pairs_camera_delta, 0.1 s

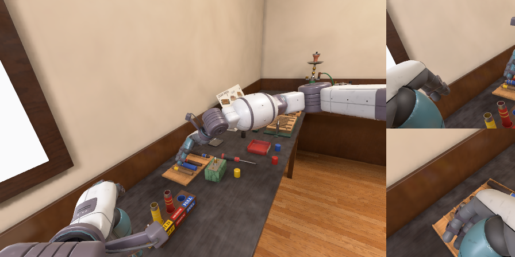R -57 143 822, -53 85 4, -5 -8 100, 29, tips 21 33 153, 34 83 154, 9 83 154. L -149 200 402, 10 62 78, 52 63 -57, 119, tips 22 14 152, 30 -130 154, 6 -130 154. Base. Camera 592, -10 -91 -40

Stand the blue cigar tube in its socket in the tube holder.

R: position x=-2 y=-6 z=+24 rotation rx=+1.8 ry=+8.5 rz=-5.8 grip=+1 thumb thumb_x=+0 thumb_y=-1 thumb_z=+0 index index_x=+0 index_y=+1 index_z=+0 middle middle_x=+0 middle_y=+1 middle_z=+0 | L: position x=+0 y=+0 z=+0 rotation rx=+0.1 ry=+0.0 rz=+0.0 | base forward=+0 left=+0 turn_left=+0.0
